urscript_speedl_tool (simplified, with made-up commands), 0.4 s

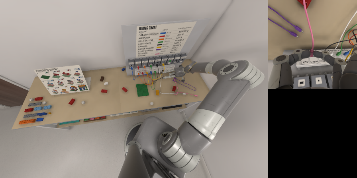R 437 810 618, -20 89 42, -97 -12 -20, 7, tips 0 -18 157, 30 126 156, 0 12 160, -30 126 156. Base. Head 33 62. Camera 924, 0 88 47, 100 0 0

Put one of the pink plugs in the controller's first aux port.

speedl(in_tool([-0.051, 0.025, 0.146, -0.07, 0.07, -0.14]), a=5)
rq_move(255)
set_thumb([0.000, 0.000, 0.000])
set_index([0.000, 0.000, 0.000])
set_middle([0.000, 0.000, 0.000])
set_ring([0.000, 0.000, 0.000])
set_base([0.000, 0.000, 0.000])
set_head([0.00, 0.00])
